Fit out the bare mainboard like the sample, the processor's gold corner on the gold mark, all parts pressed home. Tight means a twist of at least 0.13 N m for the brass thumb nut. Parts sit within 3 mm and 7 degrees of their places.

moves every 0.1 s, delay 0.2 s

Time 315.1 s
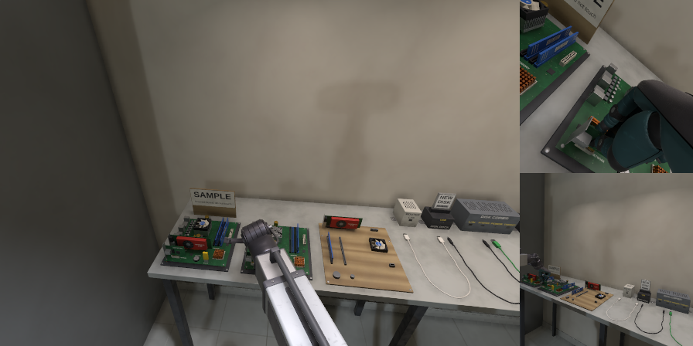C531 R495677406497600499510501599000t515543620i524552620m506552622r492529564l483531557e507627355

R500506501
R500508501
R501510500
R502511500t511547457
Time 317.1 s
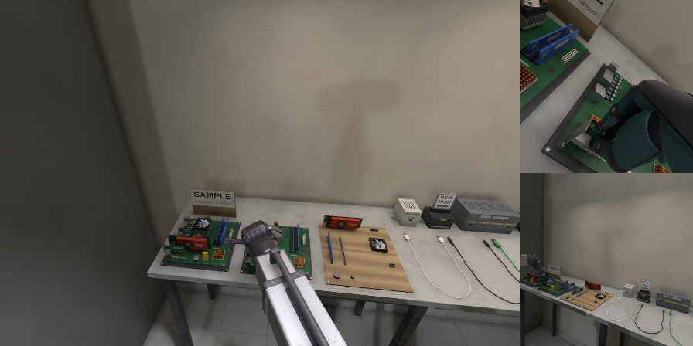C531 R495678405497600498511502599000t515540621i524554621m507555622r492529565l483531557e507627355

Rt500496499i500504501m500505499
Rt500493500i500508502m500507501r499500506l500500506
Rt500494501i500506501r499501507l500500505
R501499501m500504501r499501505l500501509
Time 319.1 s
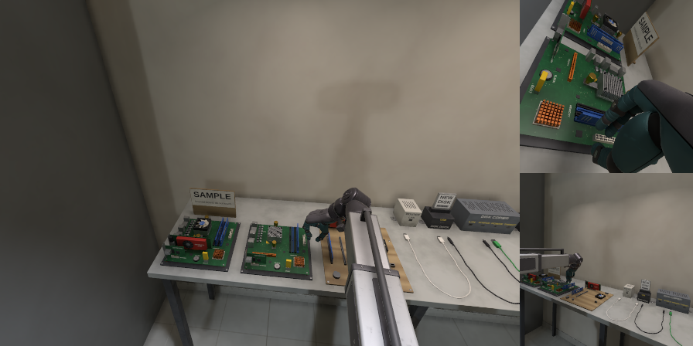C531 R557674423500600500406500534015t515533621i523563623m507563623r492532578l482532570e577623390

R530510509500482500500
R518508505500489500500
R508504502
R502501501500499499500
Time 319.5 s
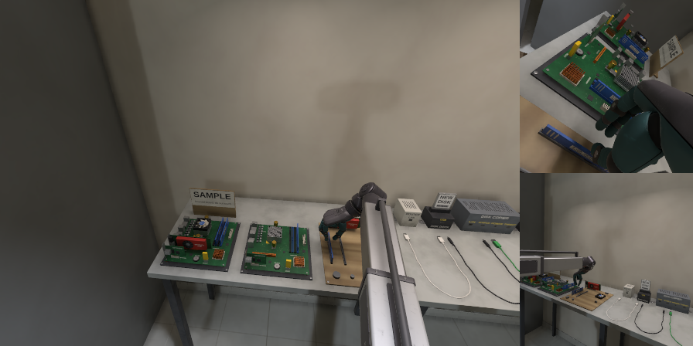C531 R568678426500600500401500511015t515533621i523563623m507563623r492532578l482532570e590627402

hold
hold
hold
hold
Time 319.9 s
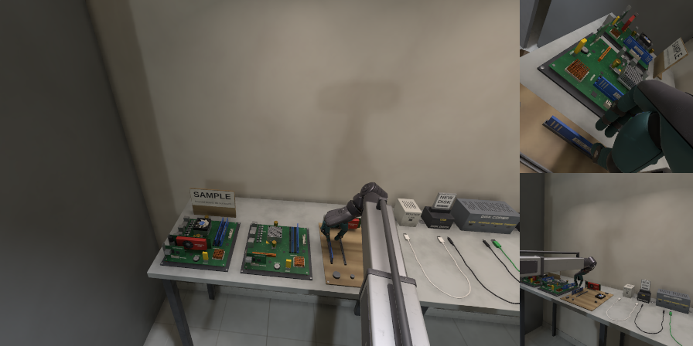C531 R569678426501600500400501510015t515533621i523563623m507563623r492532578l482532570e591627403

R499500500
hold
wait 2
R500505501
R500509501
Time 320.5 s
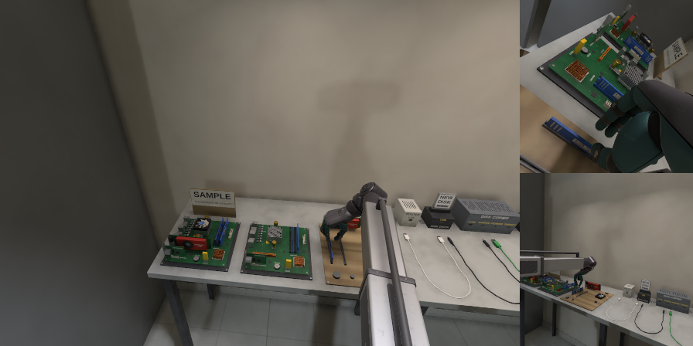C531 R569678426501600500401501510015t515533621i523563623m507563623r492532578l482532570e590627403

R500512501
R500513500
R500513500
R500511500
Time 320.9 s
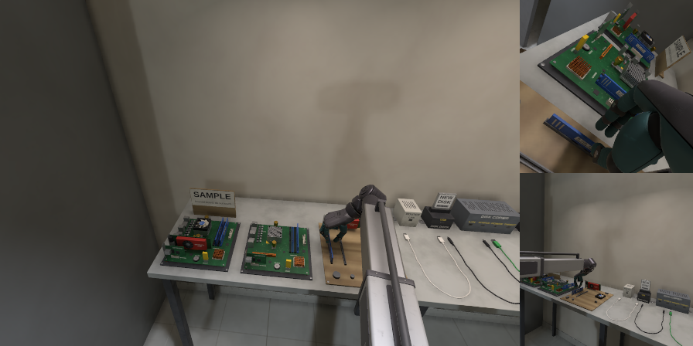C531 R568683426501600500401501510015t515533621i523563623m507563623r492532578l482532570e590631403

R500508501
R500505501
hold
R501501500
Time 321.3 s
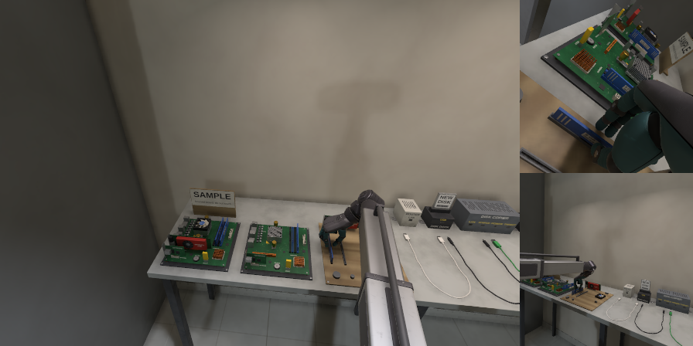C531 R568687427501600500401501510015t515533621i523563623m507563623r492532578l482532570e590635403

hold
hold
Ri500501500m500498500
Rt500504501i500497500m500495500
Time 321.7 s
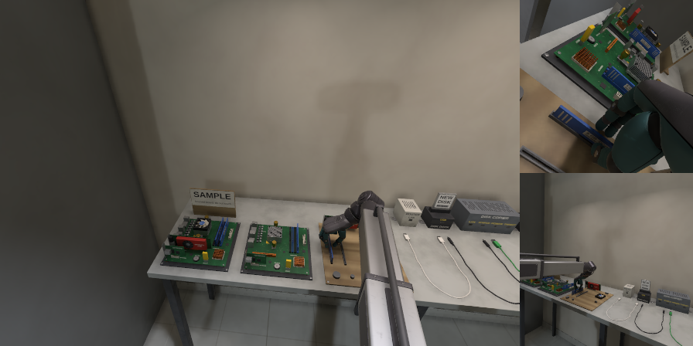C531 R569687426501600500401501510015t515533621i523563623m507563623r492532578l482532570e590635403

Ri500498500
Rt500504500i500497500m500495500
Rt500505500i500497500m500495500
Rt500505500i500496499m500495500
Rt500505500i500496499m500495500
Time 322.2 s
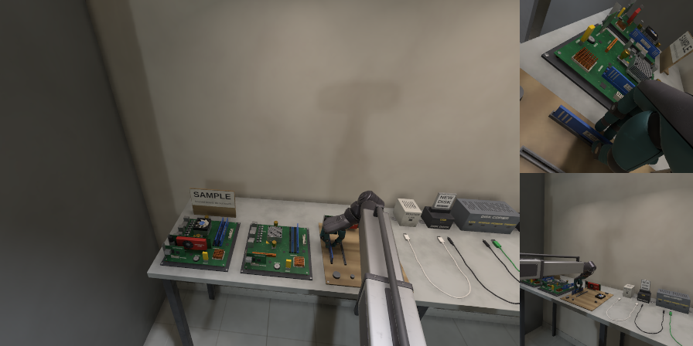C531 R569687426501600500401501510007t515537622i524560622m507557623r492532578l482532570e590635403

Rt500500499i500497499m499500499
Ri500501500m499500499
Ri500503501
hold
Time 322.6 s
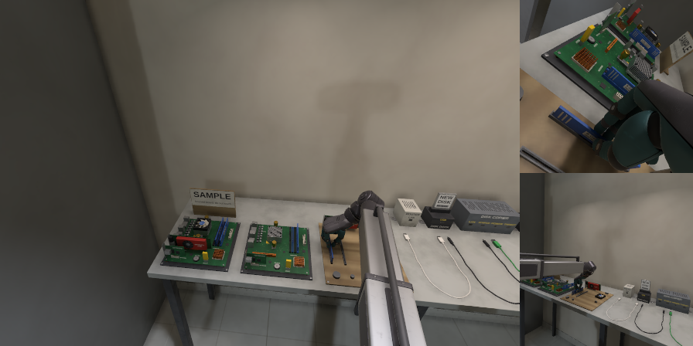C531 R569687426501600500401501510003t515538622i524556621m506556623r492532578l482532570e590635403

hold
Ri500498500
Ri500496499
Ri500496499
Ri500496499
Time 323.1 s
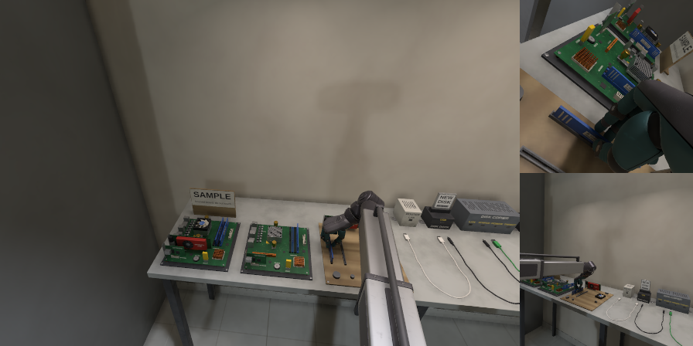C531 R569687426501600500401501510004t515538622i524558622m506556623r492532578l482532570e590635403

Rt500499500i500497499
Rt500501500i500501500
Rt503523489i498491497m499488494r500499498l500500499
Rt507541473i495480491m498478487r500499496l501499497
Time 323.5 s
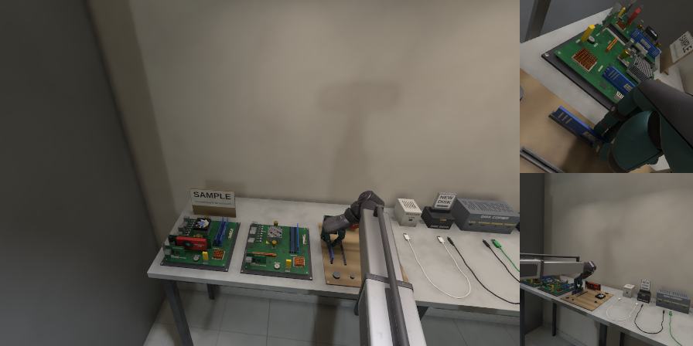C531 R569687426501600500401501510003t515537622i524555621m506555623r492532578l482532570e590635403

Rt511549457i493471484m497471479l501499496
Rt511547458r500499496l502499496
Rt511548458i493471483m497471479r500499496l502500496
Rr500499496l501500496
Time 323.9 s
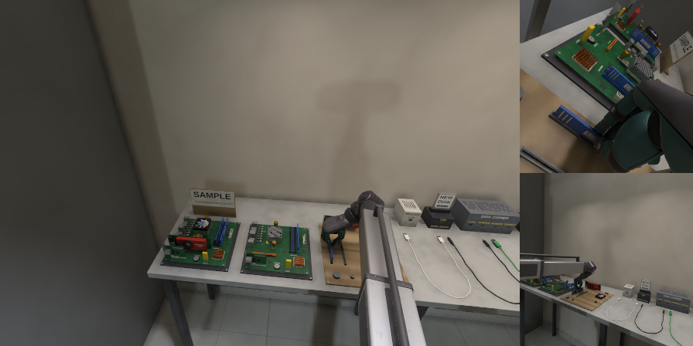C531 R568687426501600500401501510000t515542620i524554621m506554622r492530574l483531565e590635403

Rr500499496l501499496
Rr500499496l500499496
Rr500499496l500500497
R500498500r500499496
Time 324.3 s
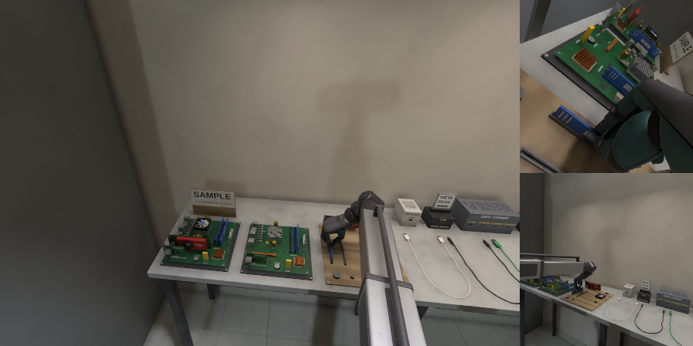C531 R569687426501600500400501510000t515542620i523553621m506554622r492529570l484530560e590635403

R500493500r500500496l500501499
R498489501
R494486503
R484482506t510547458i493471483r500500497l501500499
